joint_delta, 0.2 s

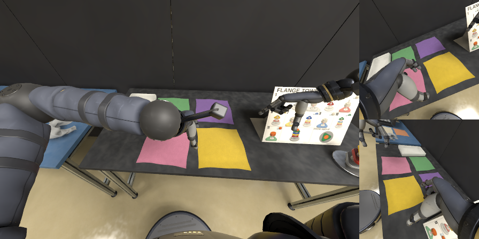R joints 79 96 -70 99 128 -76 -29, 398 -433 242, -20 28 -94, 80 59 0, 72, tips 15 -12 123, 16 106 124, 6 43 74, -10 40 66, -22 39 60. L joints 96 15 -83 129 60 -85 111, 369 -98 244, -7 -33 -94, -98 19 0, 73, tips 15 -3 124, 24 -91 126, 6 -91 125, -10 -40 66, -22 -39 60. Torso joints 686. Base. Head -8 46. Camera 130 -12 578, 69 -10 -72, -14 -99 0

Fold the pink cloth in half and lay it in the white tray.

R500500500500500500500501t500500500i500501500m500500499r500500500l501500500 L500500500500500500500498t500507500i495491500m499526487r500500500l500500500 B500500500
